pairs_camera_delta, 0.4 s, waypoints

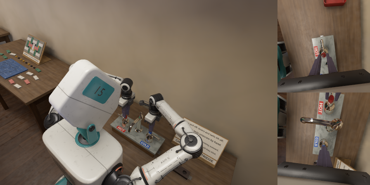R 77 235 1067, -7 76 65, 57 -50 65, 0. L -88 150 1147, -7 76 65, 57 -50 65, 22. Base. Camera 1886, 7 -76 -65

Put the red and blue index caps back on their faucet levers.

R: position x=+0 y=+1 z=+1 rotation rx=-0.1 ry=+0.0 rz=+0.0 | L: position x=+0 y=+1 z=+1 grip=-22 | base forward=+0 left=+0 turn_left=+0.0
